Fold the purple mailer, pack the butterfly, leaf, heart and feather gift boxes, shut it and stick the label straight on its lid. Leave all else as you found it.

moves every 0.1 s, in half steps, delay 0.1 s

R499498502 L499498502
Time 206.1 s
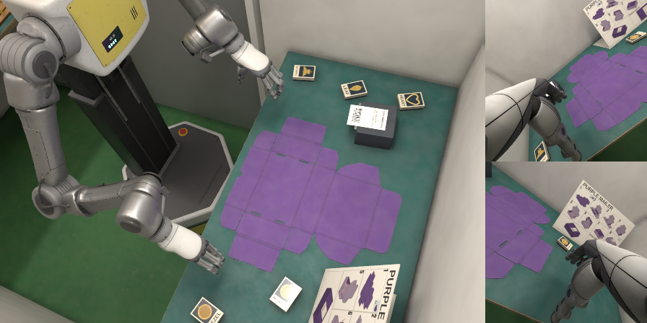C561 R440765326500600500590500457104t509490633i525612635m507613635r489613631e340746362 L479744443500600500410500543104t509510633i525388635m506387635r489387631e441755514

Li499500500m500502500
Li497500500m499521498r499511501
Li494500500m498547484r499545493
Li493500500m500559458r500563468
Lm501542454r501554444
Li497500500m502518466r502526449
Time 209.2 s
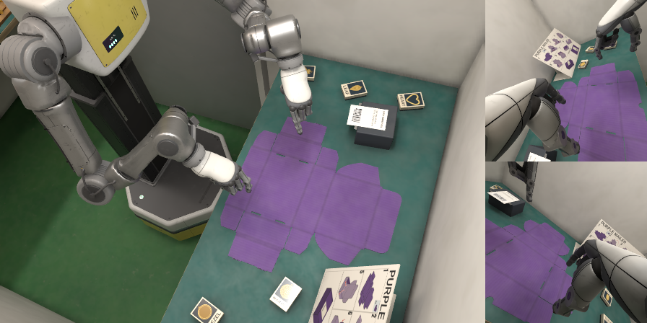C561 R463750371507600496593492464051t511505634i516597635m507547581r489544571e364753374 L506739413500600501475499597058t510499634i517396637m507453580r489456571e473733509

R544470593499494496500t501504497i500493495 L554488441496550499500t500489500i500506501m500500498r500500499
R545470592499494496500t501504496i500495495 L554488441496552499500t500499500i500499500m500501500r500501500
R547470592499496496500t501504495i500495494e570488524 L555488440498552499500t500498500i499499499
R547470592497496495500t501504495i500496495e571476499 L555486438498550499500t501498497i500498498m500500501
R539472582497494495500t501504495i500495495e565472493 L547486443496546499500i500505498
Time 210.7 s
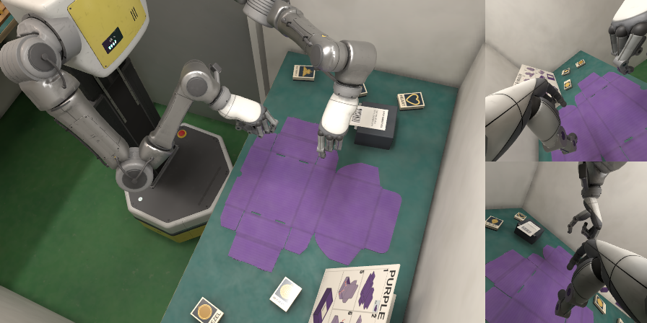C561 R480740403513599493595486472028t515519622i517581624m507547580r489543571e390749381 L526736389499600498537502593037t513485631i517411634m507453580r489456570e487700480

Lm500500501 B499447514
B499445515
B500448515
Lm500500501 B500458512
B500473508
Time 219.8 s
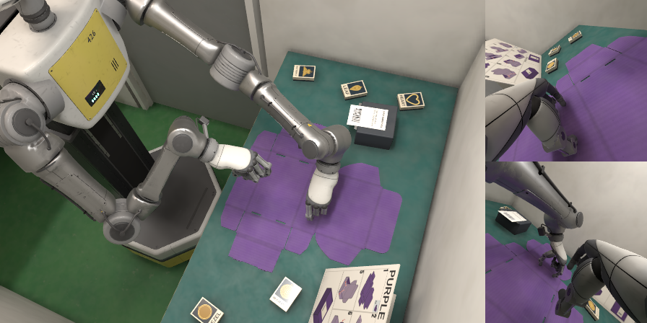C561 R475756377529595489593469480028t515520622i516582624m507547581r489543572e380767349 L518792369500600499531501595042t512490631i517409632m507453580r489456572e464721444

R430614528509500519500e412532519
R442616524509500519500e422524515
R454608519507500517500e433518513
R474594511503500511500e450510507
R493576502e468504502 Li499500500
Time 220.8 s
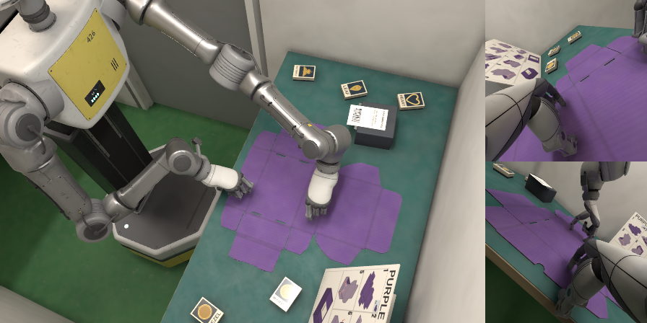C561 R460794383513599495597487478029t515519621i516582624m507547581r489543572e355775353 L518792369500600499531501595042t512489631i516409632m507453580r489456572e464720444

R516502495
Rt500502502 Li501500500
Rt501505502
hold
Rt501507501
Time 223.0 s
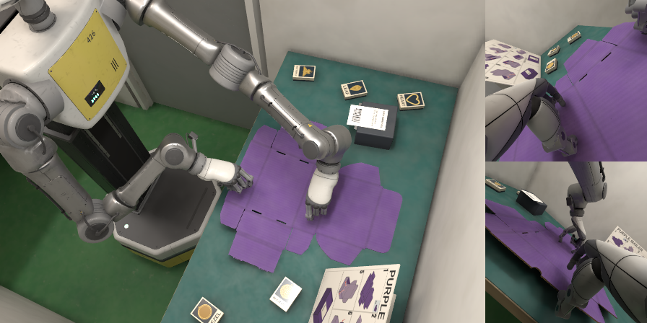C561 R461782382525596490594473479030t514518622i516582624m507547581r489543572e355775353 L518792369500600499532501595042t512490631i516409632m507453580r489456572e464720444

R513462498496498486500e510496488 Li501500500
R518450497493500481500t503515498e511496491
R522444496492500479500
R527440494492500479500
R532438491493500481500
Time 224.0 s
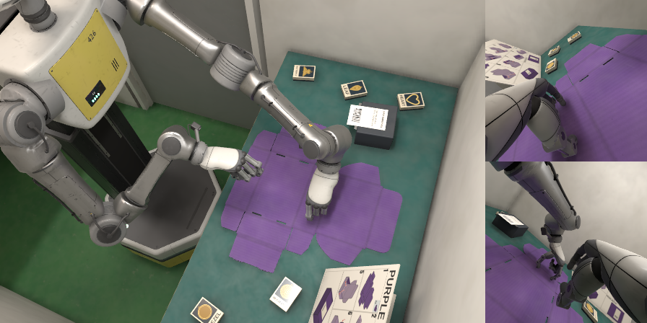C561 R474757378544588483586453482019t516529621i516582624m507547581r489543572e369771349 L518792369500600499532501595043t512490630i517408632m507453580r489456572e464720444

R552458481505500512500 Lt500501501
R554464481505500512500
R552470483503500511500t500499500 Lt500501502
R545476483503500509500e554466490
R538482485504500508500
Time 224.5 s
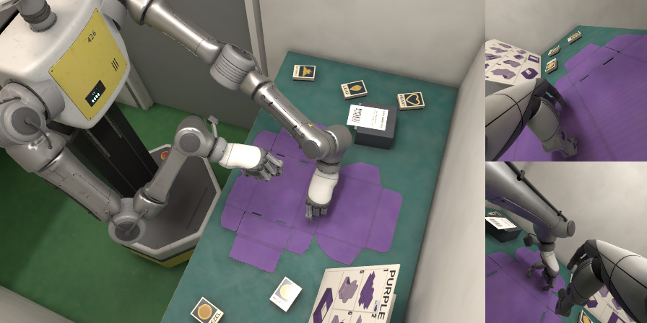C561 R487746373535593487591463480028t515521623i516582624m507547581r489543572e388763348 L518792369500600499531501595042t512489630i516408632m507453580r489456572e464721444

R523490488
hold
hold
R502502501
R494506505499498502500
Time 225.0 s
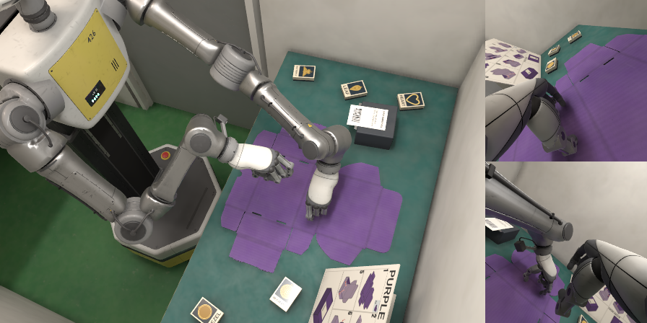C561 R492744371532594488592466480028t515520622i516582624m507547581r489543572e393759347 L518792369500600500531500595042t512489631i516409632m507453580r489456572e464720444

R456530520497492503500
R416558534496484507500
R399578542496482507500
R406588540498484508500e396542497 Lt500502500
R416600534500490506500e393538500
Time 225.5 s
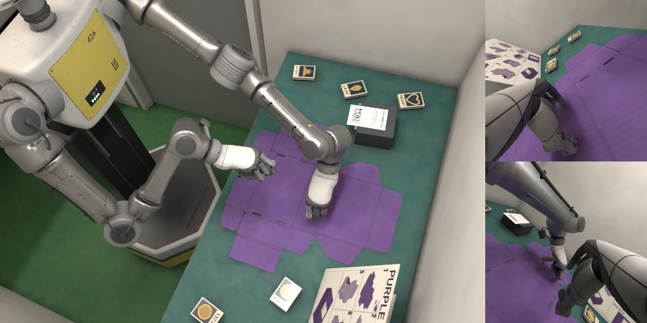C561 R475756378530595488595469491028t515520622i516582624m507547581r489543572e374768347 L518792369500600500531500595042t512489631i516409632m507453580r489456572e464720444

R425610531502496507500e390534510
R438612525e397528514
R450606520e408520513
R471592512500500500500 Li501500501
R492572504499500496500
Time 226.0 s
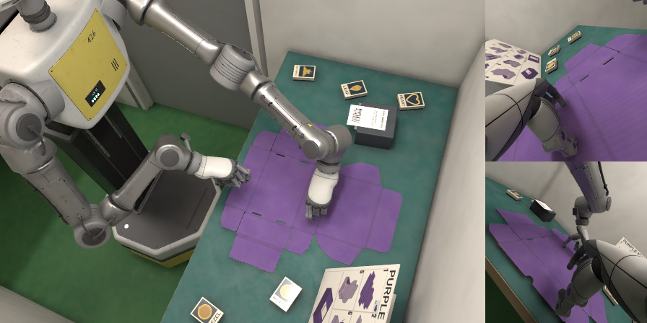C561 R459782384527596490596472493028t515520622i516582624m507547581r489543572e352774349 L518792369500600499531501595042t512490630i516409632m507453580r489456572e464721444

R504548499497500495500
R507526498497498495500
R509510497499498496500
R514504494499500496500 Lt500502501
R516504495499502496500 Li501500500
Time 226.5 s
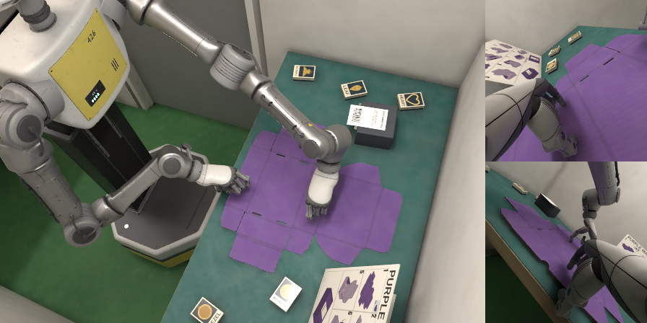C561 R459793384531594488595468495028t515520622i516582624m507547581r489543572e346775350 L518792369500600499531501595042t512490630i516409632m507453580r489456572e464721444

R514502496498500493500
R508496496497500491500
R505490497495500488500
R503482497495500484500
R503474497493500481500t501504500 Lt499502502
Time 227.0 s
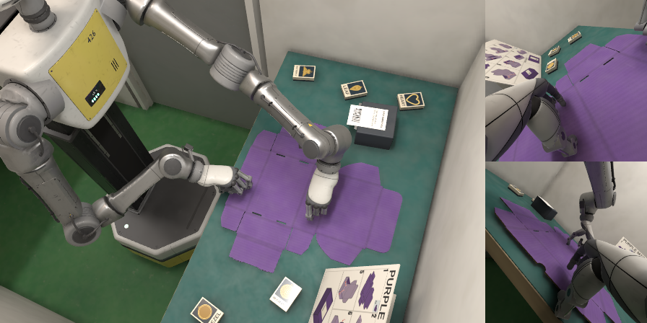C561 R461792383537592486592462495031t514517622i516582624m507547581r489543572e345776351 L518792369500600499531501595042t512490630i516409632m507453580r489456572e464721444

R505468497493500483500e495498496
R509460497494500486500t501506500 Li500500499
R514450494495500488500
R517446493497500491500t501507500 Lt500501501
R514464494t501509500 L493524508
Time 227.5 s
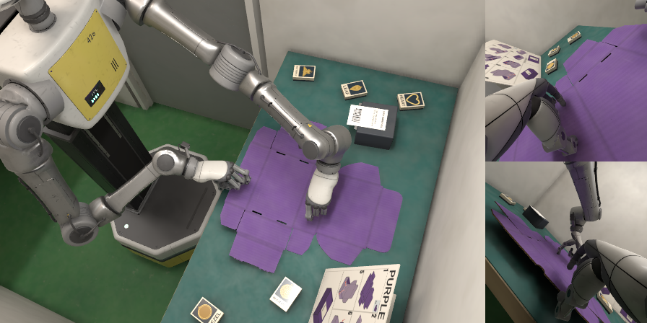C561 R462780383549585481586449497033t514516622i516582624m507547581r489543572e344776351 L518791368501600499532501595043t512490631i517409631m507453580r489456572e464720444

R509486497t502510500 Lt500501500i500500501
R507496498499500497500
Rt502511500
Rt502512499
R509496499
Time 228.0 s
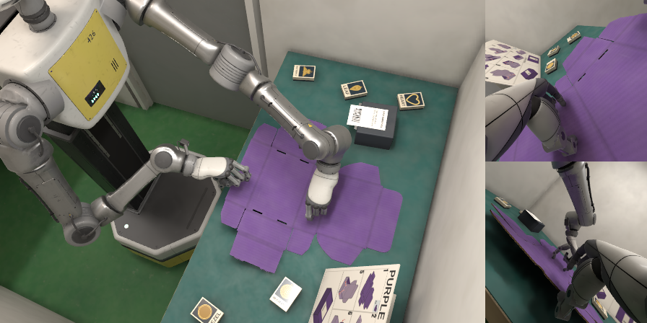C561 R463777382550584481585448497032t514516622i516582624m507547581r489543572e345776351 L518792368501600499532501595042t512490631i517409632m507453580r489456572e464720444

R514478496497498491500t502512499
R520458496493498481500t502512499 Lt500501500
R525450493493498477500t502513500e512496489 Li499500500
R528452492494498479500
R528450490496500486500
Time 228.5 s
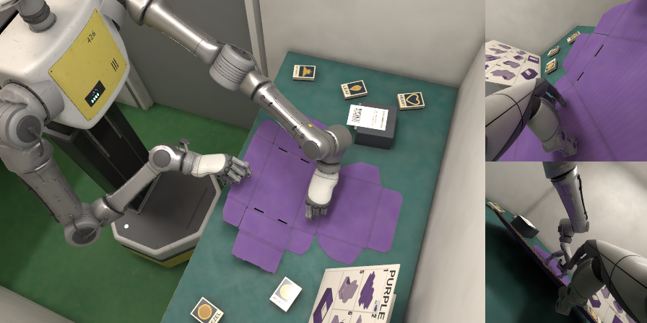C561 R466770381559578479580440500023t516525622i516582624m507547581r489543572e346775350 L518792368500600499532501595043t512490630i517409632m507453580r489456572e464720444

R533448489496500492500t500501500
R540448487498500499500t500499500
R542452486501500503500t500498500
R528470492t499497500
Rt499497500 Lt500501501i500501499
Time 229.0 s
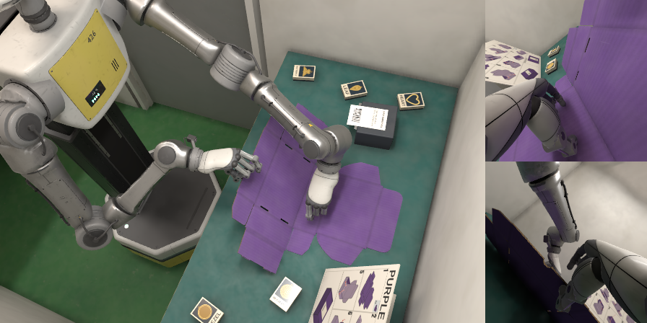C561 R476756378563574477577436502023t516526622i516582624m507547581r489543572e359773347 L518792368500600499532501595043t512490630i516409632m507453580r489456572e464721444

Rt499497500
Rt499497500
Li500499500
Rt500498500 Li500499501
hold
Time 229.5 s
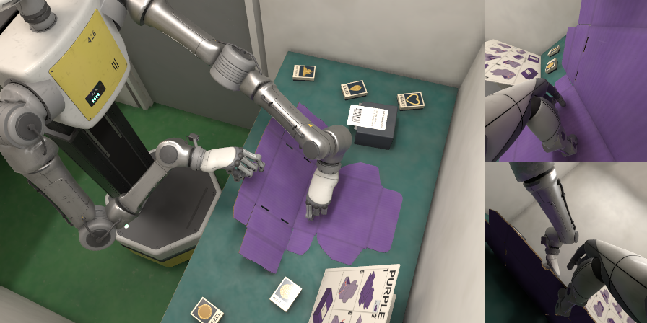C561 R476755378563574477577436502028t515520622i516582624m507547581r489543572e359773347 L518792369500600499532500595042t512489630i516409631m507453580r489456572e464720444

R501498498
hold
hold
hold
R521492488505500512500e540484481
R539484477509500524500t500502500
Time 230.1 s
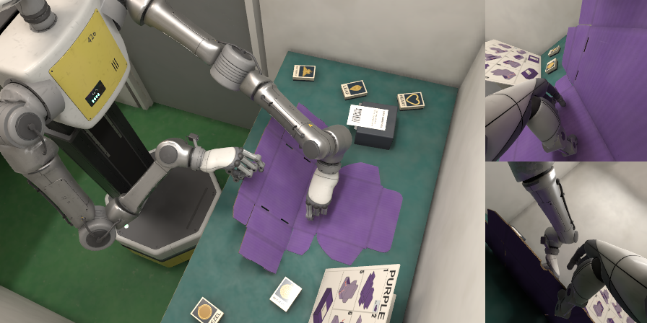C561 R476755378562575478577436501029t514519622i516582624m507547581r489543572e359773347 L518792369500600499532501595042t512489631i516409632m507453580r489456572e464721444

R546480473509500530500
R544480474509500530500 Lt500502501
R543480476509500530500 Li501499500
R546480475510500528500
R550480476510500528500
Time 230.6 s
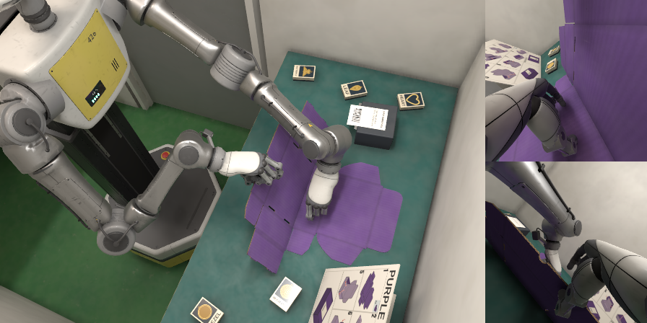C561 R489750370538592486592461496029t515520622i516582624m507547581r489543572e384761340 L518792368500600499532501595042t512489631i517409632m507453580r489456572e464721444

R548480480511500526500 Li500499500
R533486489505500516500t500502499e547466492
Re517484493
R500500500500500500500
R500500500
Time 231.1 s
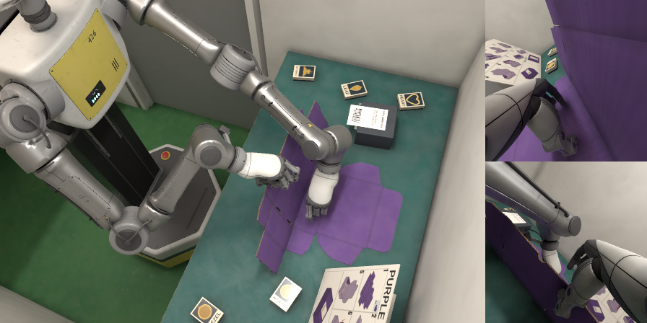C561 R494748368526596490596474495028t515520622i516582624m507547581r489543572e394755338 L518792368500600499531500595042t512489631i517409632m507453580r489456572e464721444

hold
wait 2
R500502500 Li499499500
R470514507496500492500t500501500
R434528517493500481500
R416544522491500474500t500501501
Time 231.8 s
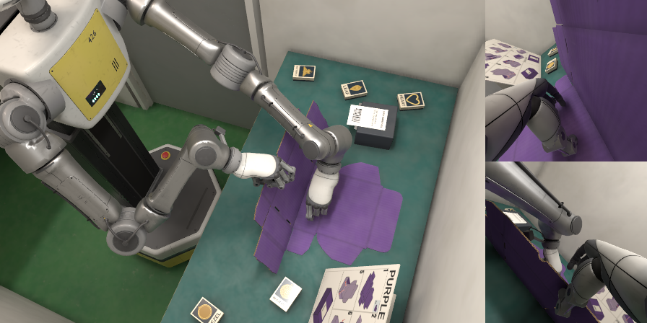C561 R490750369530595489595469495028t515521622i516582624m507547581r489543572e391756338 L518792368500600500531500595042t512489631i516409632m507453580r489456572e464721444

R417554524490500472500
R425562527489500469500 Lt500503501
R433566527489500469500e363546528
R438574525489500469500t500499500e361536534
R441582521489500469500e362528547 L491520508
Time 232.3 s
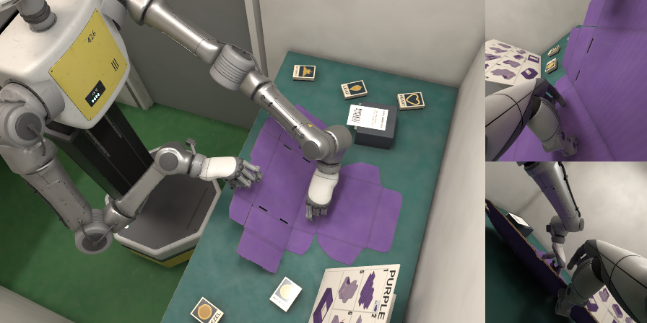C561 R471763374554581480583444499027t515521623i516582624m507547581r489543572e358772344 L518792368500600499532500595043t512490631i516408632m507453580r489456572e464720444

R455578517490496480500 L491496514494498505500
R472564510492492493500 L488464526494496505500i501500501
R480554504492490500500 L479438533493496502500t500500501i501500500
R478554504492490500500 L449436536t500498499i500501500
R479550502492490500500e473494494 L422448536497498501500
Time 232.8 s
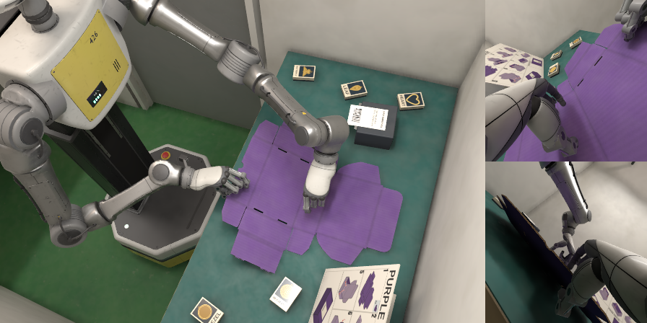C561 R463781377565573476576435508028t515520622i516582624m507547581r489543572e334775350 L515784373499600497530503595045t512492632i516408632m507453580r489456572e465730458

R485530500e488496492 L407460536
L405474535t500499500e478550569
L410494535
L426512529
L457530518
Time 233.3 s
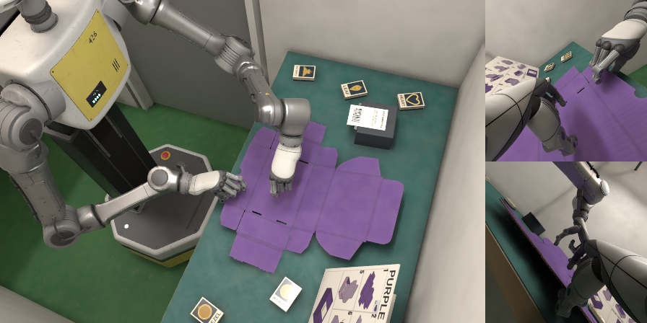C561 R461786377565572477575436513028t515520622i516582624m507547581r489543572e330774349 L492777382500600497529503596042t512489631i516409632m507453580r489456572e459745478

L479540506
L491546501
L493546502
L490544505
L492540506
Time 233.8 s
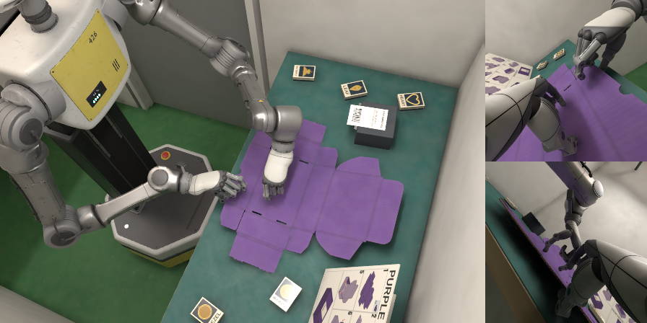C561 R461786377565572477575436513029t515520623i516582624m507547581r489543572e330774349 L487789383499600497529503596042t512489631i516409632m507453580r489456572e454751482

L494536505
R504492499501500503500t501503499 L495532503t500501500
R517480493503500511500t501504498
R529472488505500516500t501505498
R533472487507500519500t501506498
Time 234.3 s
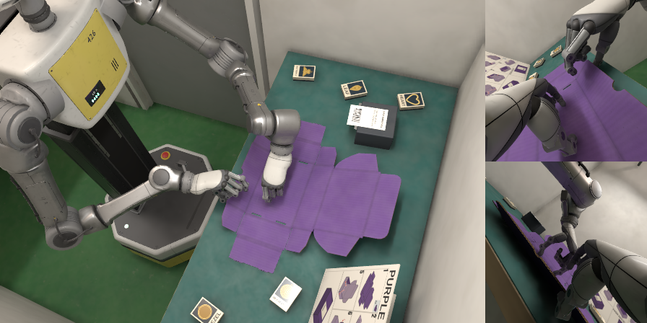C561 R463784376562575478578438511032t514516622i516582624m507547581r489543572e333774347 L487792384500600499529501596041t513489630i516409632m507453580r489456572e453752481

R530478491503500516500t501507499 Lt500502501
R518488495501500509500t501507499
Rt501508500 Li501499500
R503498499499500502500
Rt501508500
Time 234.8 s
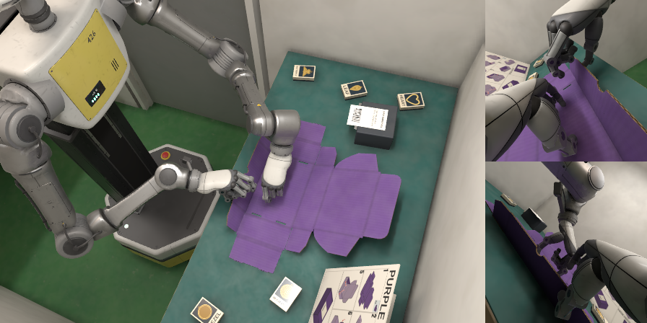C561 R467781374555581480583445510030t514518622i516582624m507547580r489543572e343772341 L487792383500600499529501596042t512489630i516409632m507453580r489456572e453752481

Rt501508499
hold
R497494497504500501500t501505501i500503501
R479484487516502503500t500501506i500506505
R463474478527504506500t500501504i500502501 Lt499502502
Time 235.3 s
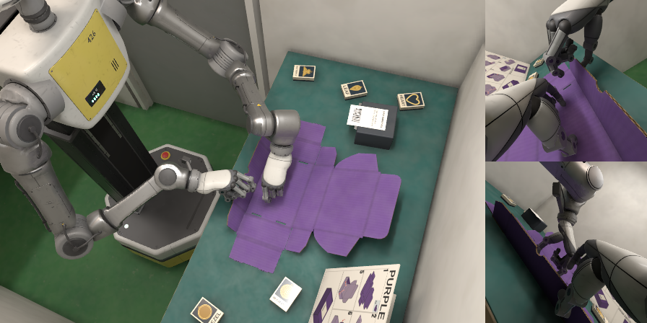C561 R466780374555582482584446508029t515520623i516583625m507547581r489543572e343772340 L487792383500600499529501596042t512489630i516409632m507453580r489456572e453752481

R456470474533504508500t499497504i500503503
R458470472535506509500e466478462 Lt499503502
R467474471533506508500t499494504i500506506e472476462
R482480469531504510500t499496500i500501501e486478464
R508488467527504513500t499494502i500503503e509478463
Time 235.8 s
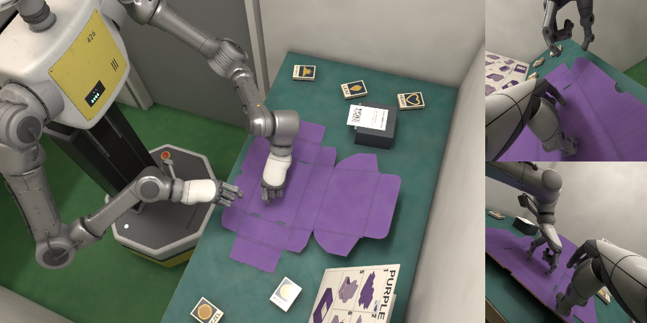C561 R456774368548587506587452489038t513515630i516590631m507547580r489543572e335767332 L487792383501600500529500596043t512490631i517408632m507453580r489456572e453752481

R534496465525504514500t498493504i500505504e535476461 L498526506492500500500
R554502460524504516500t498491504i500508505e554476460 L496526507487500488500i499501500
R565506460522504515500t498491502i500510503e564476462 L493526508484500476500t500502501
R569506459521504515500t498490501i500510501e568472465 L491528510482502471500
R570508457521506515500t498490500i500510500e566470468 L491528510482502471500
